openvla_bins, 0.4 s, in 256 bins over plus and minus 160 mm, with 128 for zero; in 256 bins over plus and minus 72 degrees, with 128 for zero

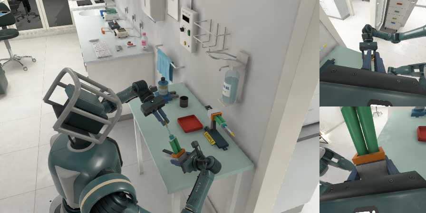R 87 246 1238, -63 1 78, 69 -47 56, 58. L 24 69 1166, 57 77 -29, -81 48 -34, 10. Base. Camera 1000, -3 -83 -56

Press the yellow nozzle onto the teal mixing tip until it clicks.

132 137 131 128 128 128 111 123 116 124 128 128 128 1 128 128 128
